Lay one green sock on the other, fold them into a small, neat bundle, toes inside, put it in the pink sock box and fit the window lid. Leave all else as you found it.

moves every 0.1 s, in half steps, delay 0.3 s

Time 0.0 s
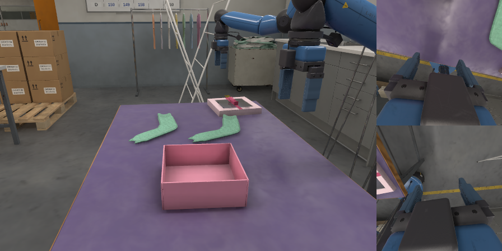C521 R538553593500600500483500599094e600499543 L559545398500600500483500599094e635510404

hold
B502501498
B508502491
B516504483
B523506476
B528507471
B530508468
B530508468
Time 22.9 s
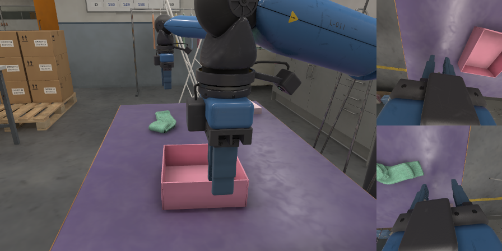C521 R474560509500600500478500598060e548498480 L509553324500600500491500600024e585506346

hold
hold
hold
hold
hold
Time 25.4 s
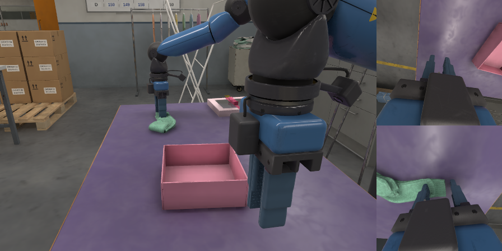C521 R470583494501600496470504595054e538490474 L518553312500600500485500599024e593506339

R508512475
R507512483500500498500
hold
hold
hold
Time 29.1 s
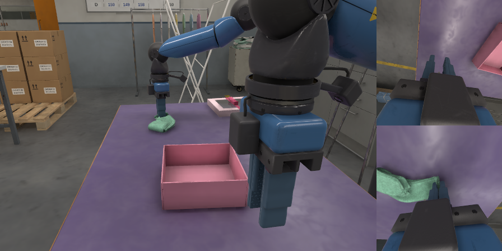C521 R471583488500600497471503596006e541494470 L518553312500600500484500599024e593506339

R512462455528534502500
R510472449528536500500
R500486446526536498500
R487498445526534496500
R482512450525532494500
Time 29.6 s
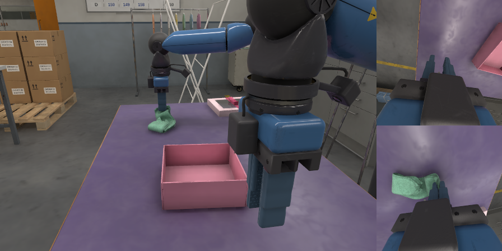C521 R473573480499599516496484599006e552502460 L518553312500600500484500599024e593506339

R484522456523530494500
R490526471516522497500
R495524484510514499500
R500516494504508498500
hold
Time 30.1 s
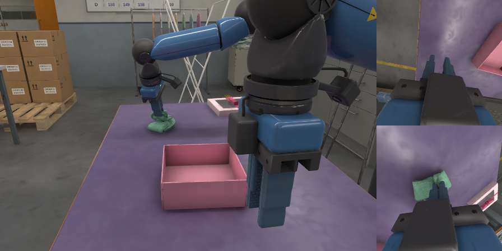C521 R471574466511592538525460588006e539494450 L518553312500600500485500599024e593506339

hold
hold
hold
R502500500
R502500498
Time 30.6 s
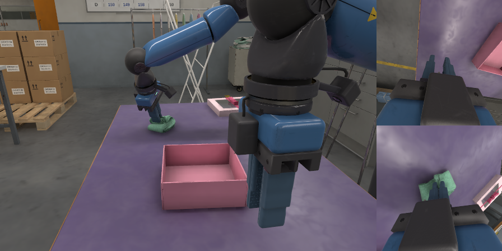C521 R470578464515590541530456585006e531486448 L518553312500600500484500599024e593506339

hold
R502500500
hold
hold
R500498500500500500518
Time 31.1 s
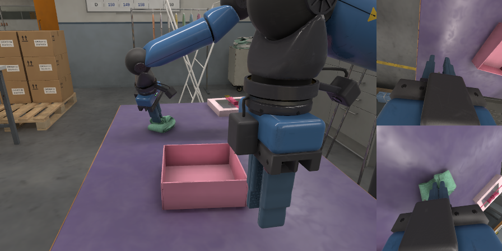C521 R470578464515590541530456585006e531486447 L518553312500600500484500599024e593506339

hold
hold
hold
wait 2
R500498498498500502500
R495494488486500505500
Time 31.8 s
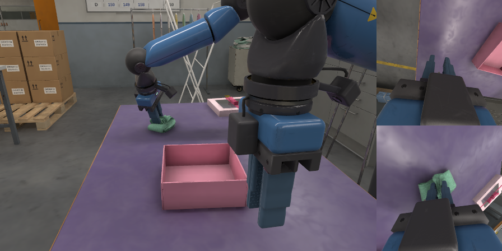C521 R470578464515590541530456585022e531486448 L518553312500600500484500599024e593506339

R492488477471500510500
R490486471463500513500
R491500467456500516500
R489516467456500516500
R492530475469500511500
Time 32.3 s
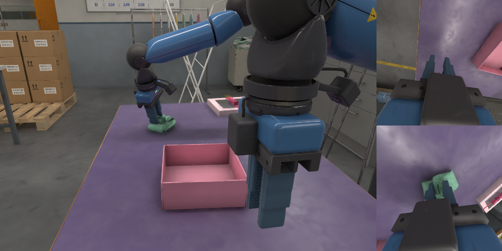C521 R469576461511594531531467589024e537492450 L518553312500600500484500599024e593506339

R495524488485502507500
R500490498494508501500
R504462504498522500500
R503460508500548500500
R505468510500568500500
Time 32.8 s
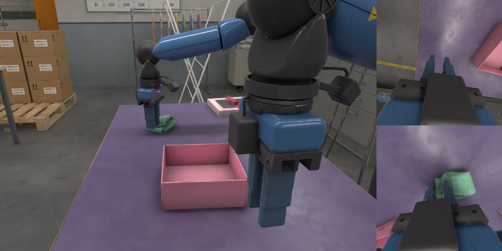C521 R467580454500600501534499594024e543496454 L518553312500600500484500599024e593506339

R507474513500574500500
R507476515500576500500
R505476516500576500500
R509478517500576498500
R510480519500576498500
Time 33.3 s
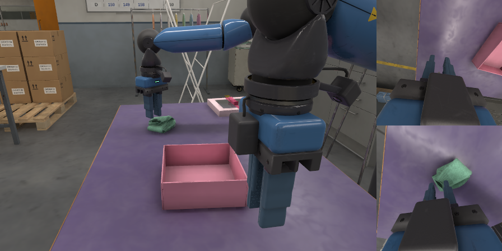C521 R468571456500600500573500568024e547499455 L518553312500600500484500599024e593506339

R508482521500576500500
R508482523500574500500
R508486521500564500500
R505494510500536500500
hold
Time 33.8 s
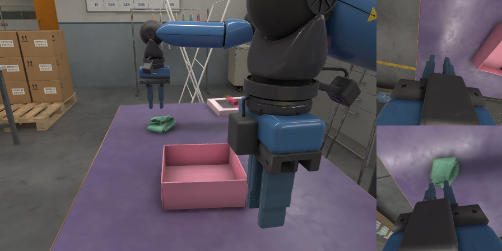C521 R470565461500600500600500501024e550501457 L518553312500600500484500599024e593506339

hold
R504504498500500500540
R506510497500500500540
R508516495500500500540
R509518493502500500540
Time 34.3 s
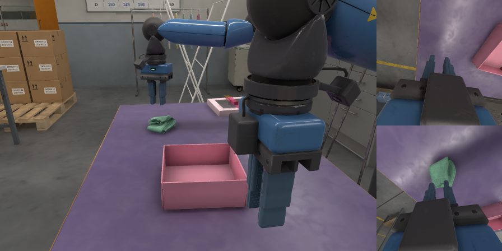C521 R471563464500600500596500471024e551501458 L518553312500600500484500599024e593506339

R511522493502498500540
R509528493500498500540
R506534495500500500539
R504536498
R502536500
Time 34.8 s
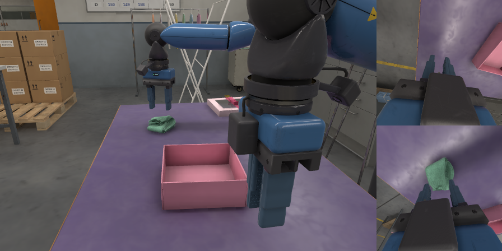C521 R473568463500600500596500472055e553502457 L518553312500600500484500599024e593506339

R500534500
R500530500
R500526500
R500522500
R502518500
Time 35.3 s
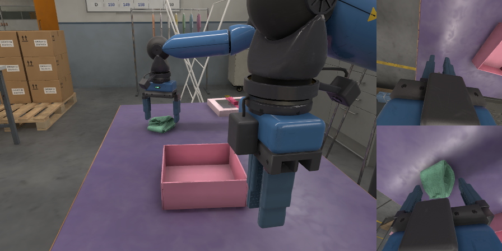C521 R474578462500600500596500472094e552502457 L518553312500600500484500599024e593506339

R500510500
R500504500
hold
hold
hold
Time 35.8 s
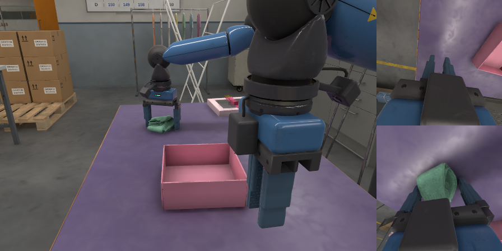C521 R474584462500600500596500472094e550501457 L518553312500600500484500599024e593506339

hold
R500498500500500500460
R500498500500500500460
R500500500500500500460
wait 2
R502498500500500500490
R502498502500500500490
R500500502500500500490
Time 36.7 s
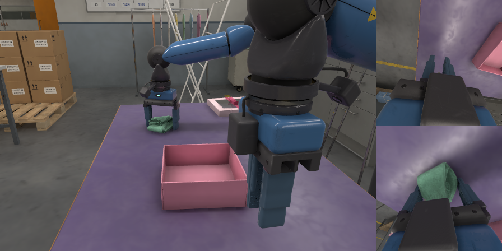C521 R474584462500600500596500472080e550501457 L518553312500600500484500599024e593506339

R500500500500500500490
R500500498500500500490
hold
R500498500500500500490
R500498500500500500490
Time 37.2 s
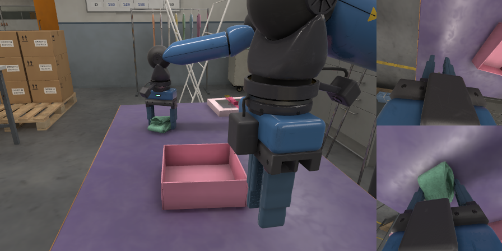C521 R474584462500600500596500472069e550501457 L518553312500600500484500599024e593506339

R500500500500500500490
R500500500500500500490
R500500500500500500490
hold
R502500500500500500490
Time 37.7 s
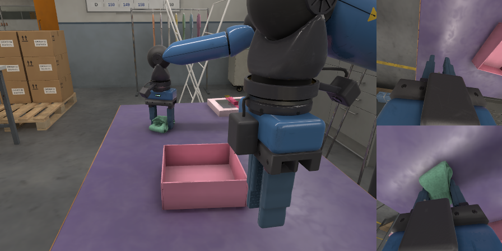C521 R474584462500600500596500472050e550501457 L518553312500600500484500599024e593506339

R502498500500500500490
hold
R500500502
R500500500500500500497
R500500500
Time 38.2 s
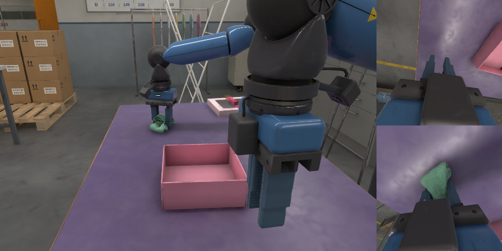C521 R474584462500600501596500472031e550501457 L518553312500600500484500599024e593506339

hold
R500492498
R503468488
R508442479
R510418471500498500500
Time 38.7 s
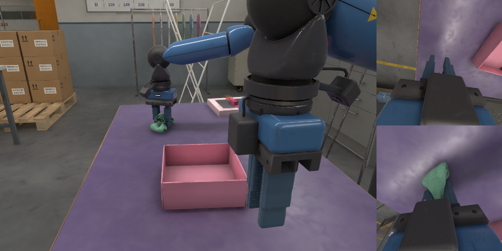C521 R474583462500600501596500472028e550501457 L518553312500600500484500599024e593506339

R513408459500496500500
R519418439500492500500
R525440422500488498500
R528466408500488498500
R530488400498488500500
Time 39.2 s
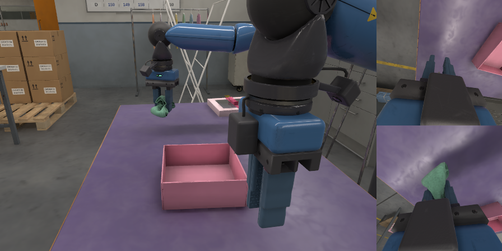C521 R477564454500600501596501474028e556504455 L518553312500600500484500599024e593506339

R532496398498488500500
R534498398500488498500
R535500397500488498500
R533500396498488500500
R532500398498488500500
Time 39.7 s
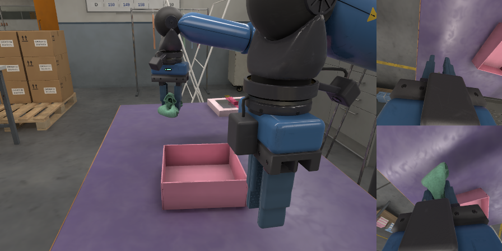C521 R485558428500600501599500485028e562506447 L518553312500600500484500599024e593506339

R532500398500486500500
R532500398500486500500
R532500398498488500500
R530504400498488500500
R527510412498490500500
